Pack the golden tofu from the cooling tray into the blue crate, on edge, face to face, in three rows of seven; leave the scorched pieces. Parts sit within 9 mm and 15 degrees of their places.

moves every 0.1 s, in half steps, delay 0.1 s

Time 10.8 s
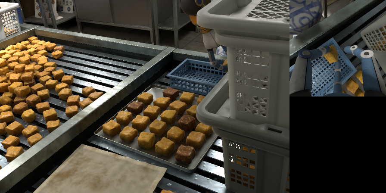C530 R564623506549587503488510401044t500469646i524514646m474516646e574521558

R513534491516490523500
R512532493511494514500
R511526496504498506500
R504514500501500503500
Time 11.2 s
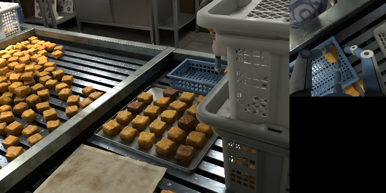C530 R567630504535592515492519402044t500469646i524514646m474516646e574523553

R502504501
hold
hold
R500498500503500499500
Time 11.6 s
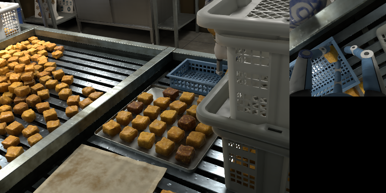C530 R567631504534593515492519402043t500469646i524514646m474516646e574523552

R502498501506502496500t500501500m500499500
R506498505507502495500t500499500i501500500m499500500
R511498510507500495500t500498500i501501500m499501500
R513498511504500495500t500498500i502501500m498501500
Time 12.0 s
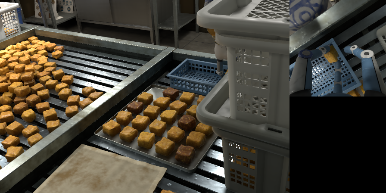C530 R569631506538590520492525403046t500467646i525514646m473516646e574524551

R509500509t500497500i503502500m498501500
R505498504t500496500i506504500m495502500
R499492497500502500500i506503501
R495472493498508499500
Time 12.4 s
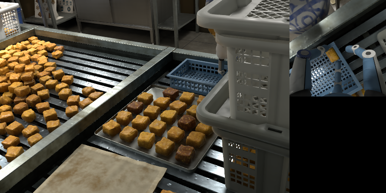C530 R570630506539590520492525404055t500463646i530517646m469518646e574523552

R486456493496516500500t500499500i503501501
R460462492491530500500
R434476486487542500500
R414488485485546499500
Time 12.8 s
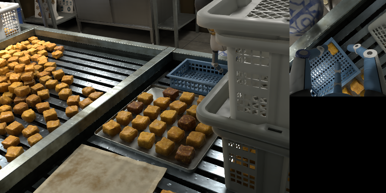C530 R561623503541591505471519406058t500463646i532518647m468519646e575521557

R409496485486548502500
R409500487485550504500
R410502488483550507500
R410502488485550508500
